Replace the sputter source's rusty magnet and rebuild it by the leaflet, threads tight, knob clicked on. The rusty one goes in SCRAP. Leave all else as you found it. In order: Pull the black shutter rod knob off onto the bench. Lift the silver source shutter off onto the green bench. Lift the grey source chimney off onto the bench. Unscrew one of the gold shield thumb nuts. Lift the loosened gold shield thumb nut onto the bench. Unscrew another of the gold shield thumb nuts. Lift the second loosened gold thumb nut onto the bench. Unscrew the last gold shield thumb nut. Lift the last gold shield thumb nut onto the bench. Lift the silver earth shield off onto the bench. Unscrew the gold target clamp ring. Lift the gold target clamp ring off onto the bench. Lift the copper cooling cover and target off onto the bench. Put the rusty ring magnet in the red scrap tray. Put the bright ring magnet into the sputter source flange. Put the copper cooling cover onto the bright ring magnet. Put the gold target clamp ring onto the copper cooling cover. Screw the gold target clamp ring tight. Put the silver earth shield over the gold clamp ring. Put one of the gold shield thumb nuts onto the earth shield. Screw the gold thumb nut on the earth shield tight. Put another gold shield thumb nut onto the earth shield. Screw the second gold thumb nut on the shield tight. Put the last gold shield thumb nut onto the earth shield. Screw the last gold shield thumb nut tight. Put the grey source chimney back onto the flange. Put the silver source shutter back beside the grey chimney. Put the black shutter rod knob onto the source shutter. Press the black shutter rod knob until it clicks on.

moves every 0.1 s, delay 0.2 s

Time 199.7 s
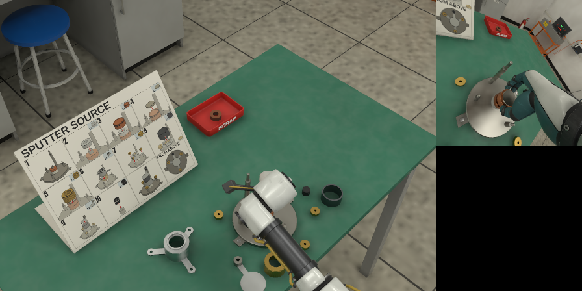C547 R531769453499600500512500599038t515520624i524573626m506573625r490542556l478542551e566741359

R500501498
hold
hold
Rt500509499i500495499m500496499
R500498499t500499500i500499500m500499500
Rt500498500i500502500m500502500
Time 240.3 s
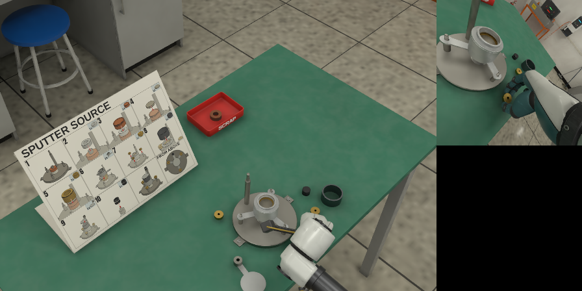C547 R555784433500600500528500596020t515529624i523564625m506564625r490540566l478539560e594746343

Rt500503499i500499499m500498499
Rt501510497i499497498m500494498r500500498l501501498
Ri499498499r500500497
Rt500508498m500496499r500500497l501501497
Rt500509498i500496499m500495498r500500497
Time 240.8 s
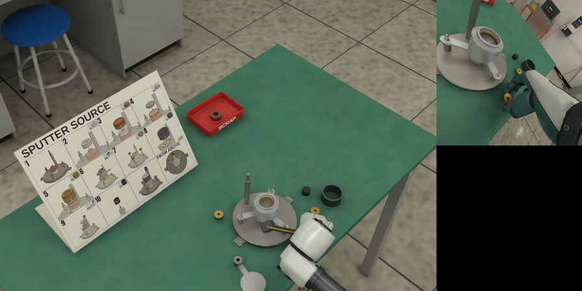C547 R555784432500600500528500596017t516530624i523562625m506564625r490540565l479539558e594747343

R500496499t500511498i500495499m500494498r500500497l500500498
R500488499t500511497r500500497l500500498
R498478501i499495499m500493498r500500497l500500498
R489470506t501512496i499494498r500501497l500501498
R480466512m500492497l500501498
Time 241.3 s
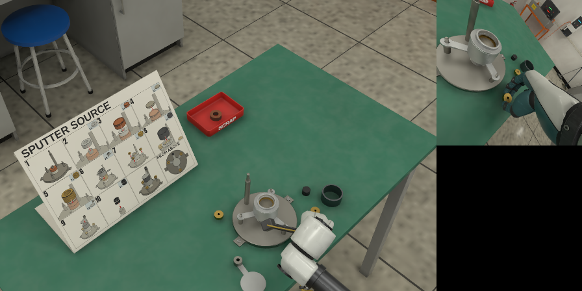C547 R555781432500600500528500596016t515531624i524562625m506564625r490540560l479540555e594746343

R472468518500501500500r500501498l500501498
R471476519t501513496r500501498l500501498
R478490514500500500500
R490503506t501514496r500501499
Rt501515496m499491497r499502499
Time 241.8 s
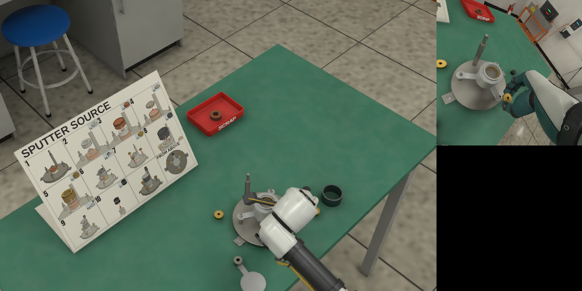C547 R543767440500600500529500596016t516531624i524561625m507563625r490542557l478541551e580745352

R500500499i499494498
hold
Rt501515495i498493498m500491496
Rt501516495
hold
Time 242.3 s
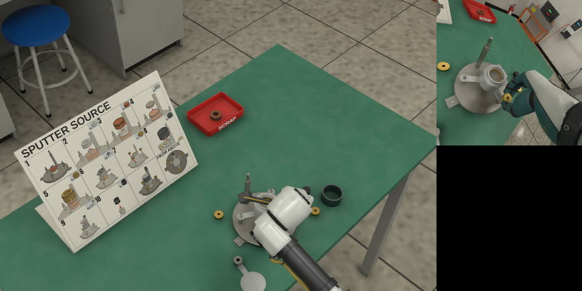C547 R542769441500600500529500596016t516531624i524561625m506563625r490543556l478542551e577745352

hold
R500500498
R501501498
R500503498
R500503499
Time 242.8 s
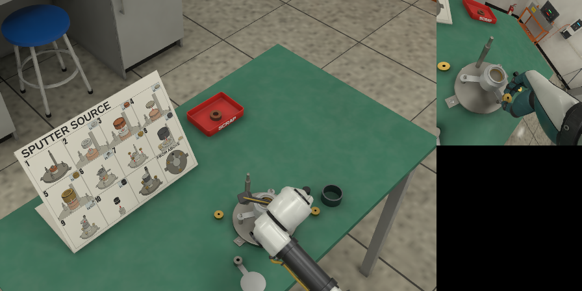C547 R542770441500600500529500596016t516531624i523562625m506563625r490543556l478542551e577745352

R500503499
R500503499
hold
R500500499
hold
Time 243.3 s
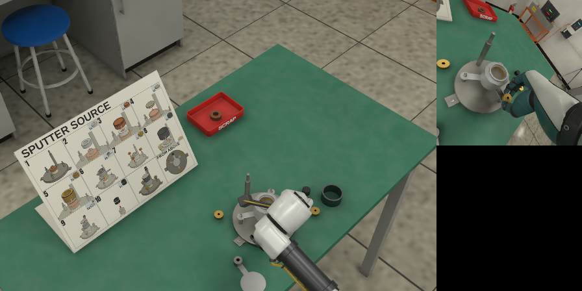C547 R542772441500600500529500596016t516531624i523562625m506563625r490543556l478542551e577746351

hold
R500499499500510500500
R500499499500520500500
R499499499500524500500
R499499498500522500500t500512497i499495499m500494498
R500498498500514500500t500504499i500498499m500498499
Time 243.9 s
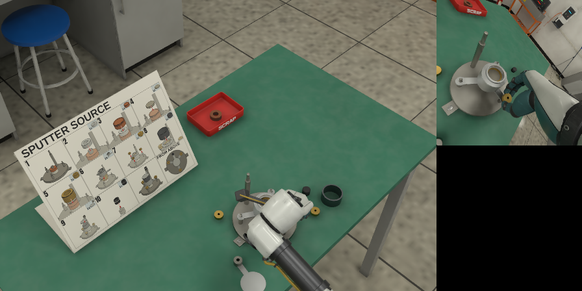C547 R542772441500600500545500589016t516531624i523562625m506563625r490543556l478542551e573746352

Rt500499500i500501500m500501500
Rt501497500i500503500m500502500
R500498499500501500500t501496500i500504500m500504500
R498498501500505500500m500503500
R495497504500509500500t500498500m500501500
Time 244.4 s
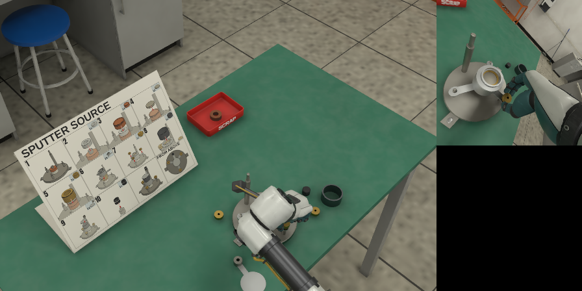C547 R542772441500600500560500580021t516529624i524565625m506565625r490543556l478542551e567745353

R494497506500511500500t499499500i500501500r500498504l501498502
R493496505500511500500t499499500i500501500m500501500r500499503l501497503
R490497497501507500500i500501500m500501500r500498506l500498505
R487497488501503500500i500501500r500499504
R498499486r500500504l501500502
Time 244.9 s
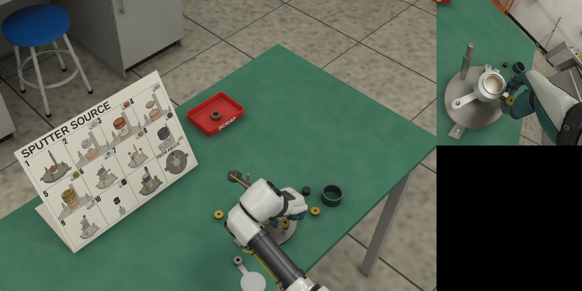C547 R540771443500600500572500569026t515526624i524567625m506568625r490542559l479539554e560742356

R509500487m500493499r500500502l501500502
R514500482m499489498r500500502
R514499479m499489497l500500502
R520499493i498494499m499490497r500500501
R523499512i497490499m500498500r500499501
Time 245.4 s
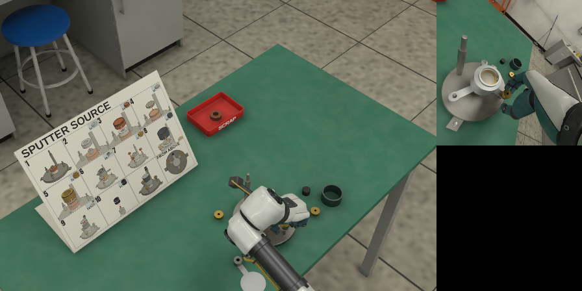C547 R541771438499600501573500569032t515526624i526576626m506570626r490541564l479539558e562745353

R508498520i499494499m500503501
R489498516i500499500
R482498516i501501500r500500501
R484498518
R482498502t508506500
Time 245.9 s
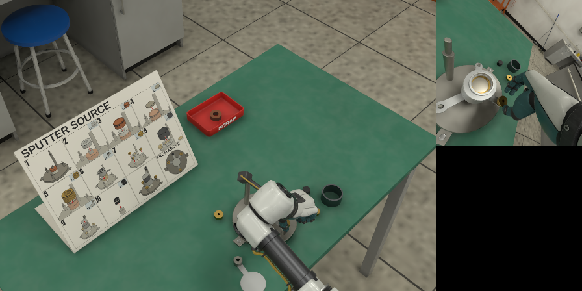C547 R545772442499600500573501569029t509522624i523567625m506568625r490540565l478539559e565743356

R480499481t505507499i500501500
R492499477t501502500
R508498483t499500500l501500501
R515499481m499491498
R513499479m499490498
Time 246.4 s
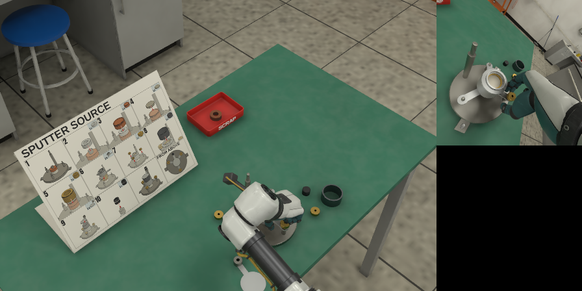C547 R538771441500600501573499569031t516526624i524568625m507576627r490540566l478539559e558743355

R519500493i498494499m500492498
R523499512i498490499m500499500
R509498520i499494499m500502500
R489498517i500499500
R482499516i500501500
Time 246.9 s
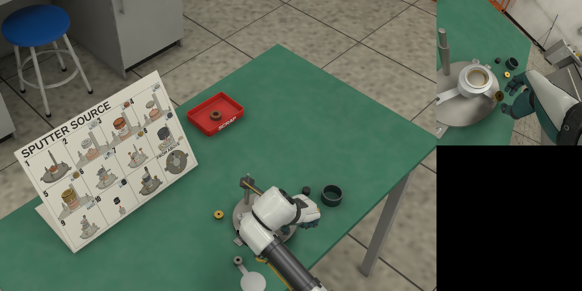C547 R548772440500600501573500569026t516526624i524568625m506566625r490540566l479539560e568745353

R484498518
R482498502t508505500
R479499482t505507499
R491499477t501502499
R508498483t499500500m500499500
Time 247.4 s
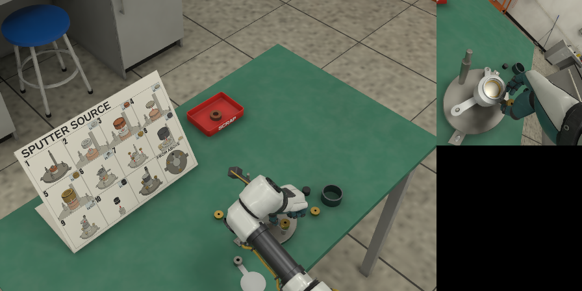C547 R539772444499600500573500569028t516525625i523568625m506568625r490540566l479539560e559741358

R515499480m499492498
R514499478m499490498
R520499493m499492498
R523499512i498490499m500498500
R509498520m500502501
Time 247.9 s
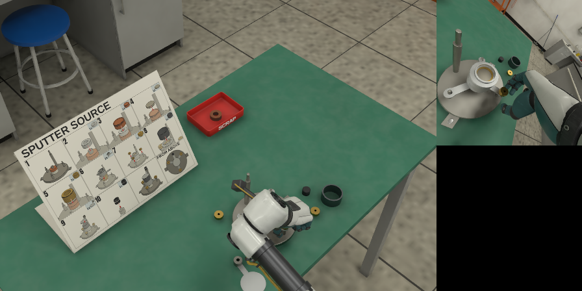C547 R543772436499600501573500569031t516525624i525575626m506567625r490540566l479539560e564746351

R489499516i500499500
R482499517i500501500
R484498518
R482498502t507506500
R479499482t505508499
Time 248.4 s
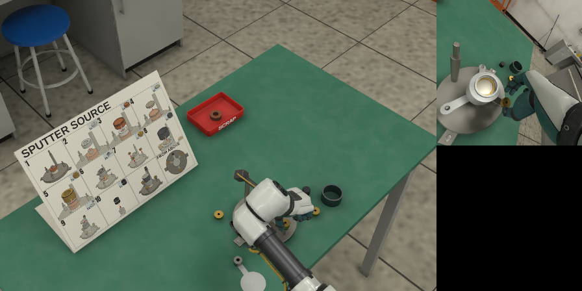C547 R543772444499600500573500569034t511519625i523568625m506568626r490540566l479539560e563742357

R491498477t501502500
R508497483t499500500
R515499480m499492497
R514499478m499490497
R520500493i499494499m500492497
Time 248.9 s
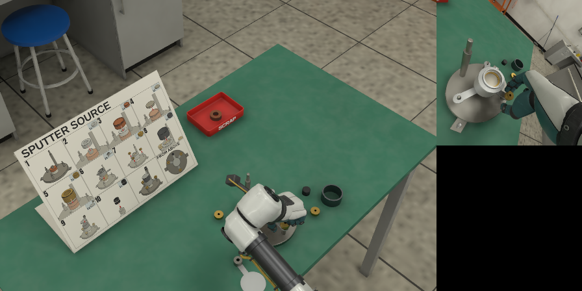C547 R540771440499600501573500569031t516526624i524571626m507575627r490540566l479539560e560744354

R523499513i498490499m500498500
R508498520m500502501
R489498517i500499500
R482499516i501501500
R484498518t506501500
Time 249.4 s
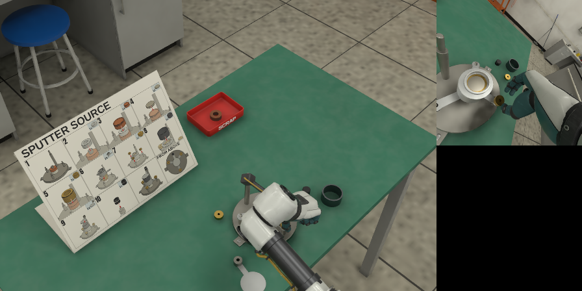C547 R547772441499600500573500569027t512525624i523567625m506567625r490540566l479539560e568744355

R482498502t508506500i500501500
R480499482t505507499
R492499477t501502500
R508498483t499500500
R515499480m499492498
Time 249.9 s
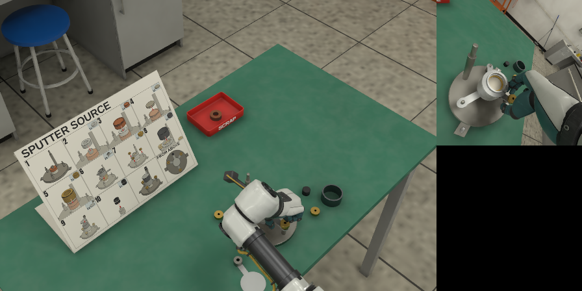C547 R537772442499600501573500569030t517526624i524568625m507574627r490540566l479539560e558742356

R512499478m499490498
R511499489i499494499m500492498
R509499505i498489499m500499500
R506499509i498490498m500502500
Ri499494499
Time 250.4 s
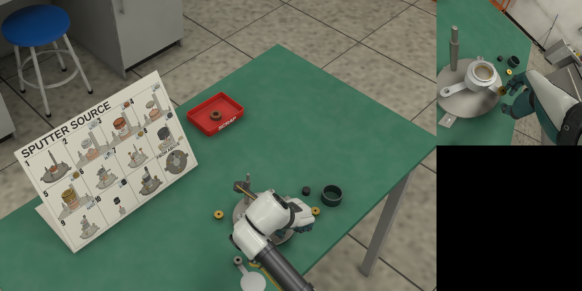C547 R544772436499600501573500569028t515526624i524572626m506566625r490540566l479539560e565746351

Ri501500500
R500498499i501502501
Ri500503501
Ri500502500
R504498501
R513498505
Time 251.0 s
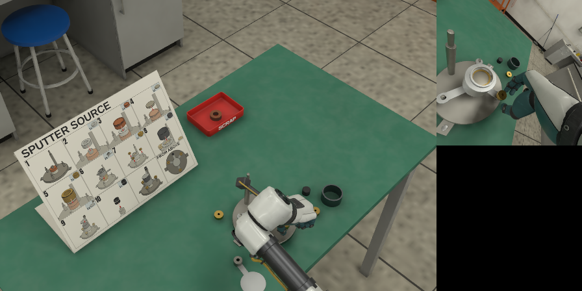C547 R545772438499600500573500569027t515526624i524567626m506568625r490540566l479539560e566745353

R509499508
R494498509
R482498512
R483497519
R483498512t508503500
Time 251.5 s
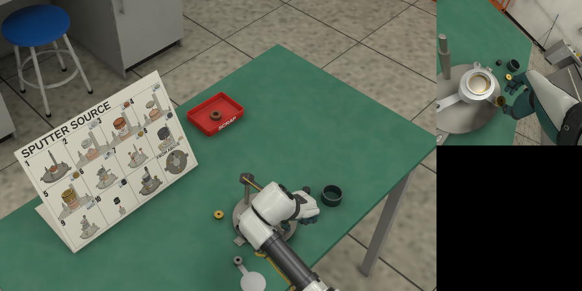C547 R546772442500600500573500569028t510525624i524568625m506568625r490540566l479539560e567744355

R479498491t508508499
R484499478t503505499
R500498481t499501500
R513499483
R514499477m499490498
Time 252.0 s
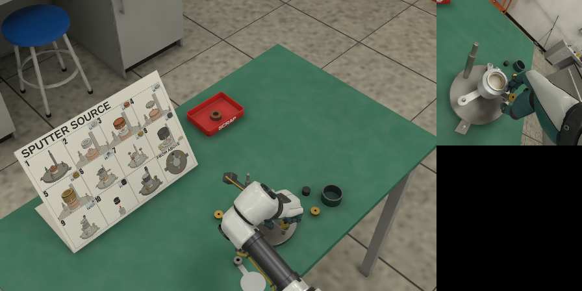C547 R538772441499600501573500569030t517526624i524568625m507576627r490540566l479539560e558743355

R516499485t499499500m499491498
R523499504i498491499
R517498518i498491499m500501500
R498498518i499498500
R484499516
